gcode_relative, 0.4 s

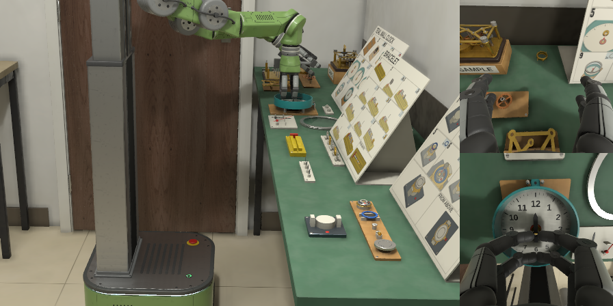R 471 12 43, 0 0 -100, 1 -100 0, 4, tips 19 -10 131, 18 10 132, -18 6 129, -18 -6 129. L 591 329 95, 82 -3 -57, -4 -100 0, 126, tips 18 79 144, 18 -79 144, -18 -79 144, -18 79 144. Base. Camera 267 -2130 587, 0 94 -33, 100 0 2

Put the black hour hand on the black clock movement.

T1 G91 G1 X0.5 Y-0.1 Z-8.1 A0.0 B0.0 C0.0 S0.2
